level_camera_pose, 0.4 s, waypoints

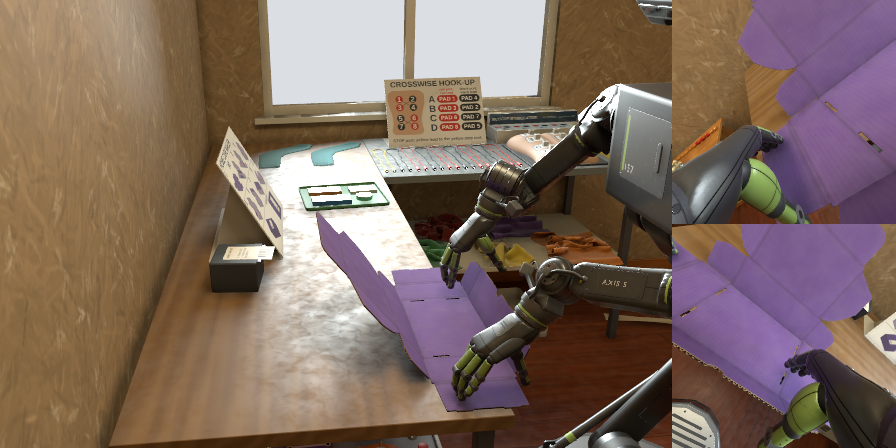R 295 622 1302, 24 97 3, -97 24 -8, 96, tips 15 -12 123, 21 106 124, 4 106 125, -13 107 122, -28 104 102. L 258 668 965, 3 100 0, 100 -3 9, 96, tips 15 13 123, 21 -106 124, 5 -106 125, -12 -107 122, -27 -101 104. Base. Camera 1447, -1 36 93, 100 2 0
R574655575524597503403524492096t500500500i500500500m500500500r500500500l500500500 L565667491503600500600497509096t500500500i500500500m500500500r500500500l500500500 B500500500

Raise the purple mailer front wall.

R567661561524597503403524492096t500501501i500500499r500500499l501500500 L565668491505600500599495509096t499499500i500500501m502505501r500501500l499497498
